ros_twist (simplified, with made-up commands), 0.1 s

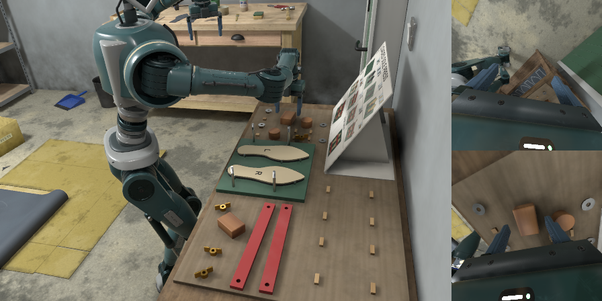R 531 -49 57, -1 1 -100, 71 -70 -1, 72. L 347 322 286, 0 1 -100, 99 -12 -1, 110. Base. Camera -94 -1243 730, 25 81 -53, 94 -34 -8

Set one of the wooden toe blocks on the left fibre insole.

right_twist: {linear: {x: 0.002, y: -0.006, z: -0.067}, angular: {x: 0.00, y: 0.00, z: 0.00}}
right_gripper: {position: 0.056}
left_twist: {linear: {x: 0.000, y: 0.000, z: 0.000}, angular: {x: 0.00, y: 0.00, z: 0.00}}
left_gripper: {position: 0.110}
cmd_vel: {linear: {x: 0.000, y: 0.000}, angular: {z: 0.00}}
